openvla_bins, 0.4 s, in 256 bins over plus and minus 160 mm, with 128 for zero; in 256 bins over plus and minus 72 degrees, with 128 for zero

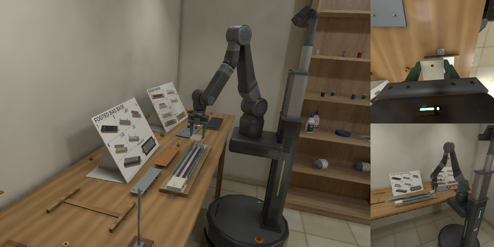R 69 67 1431, -6 95 31, 96 14 -25, 58. Base. Camera 571, 6 -95 -31

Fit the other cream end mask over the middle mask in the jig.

128 129 129 128 128 128 110 128 128 128
